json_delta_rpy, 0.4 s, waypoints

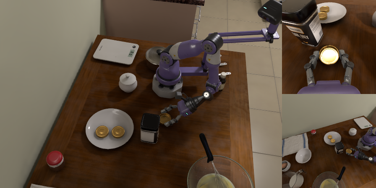R 205 -25 24, 14 -83 -54, -99 -16 -2, 57. Camera 926 -146 1037, -65 1 -76, 2 100 0

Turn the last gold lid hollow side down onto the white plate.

{"arm": {"position": {"x": 34.0, "y": 18.0, "z": 28.4}, "rotation": {"roll": 15.0, "pitch": -3.2, "yaw": -6.4}, "grip": 0.65}}
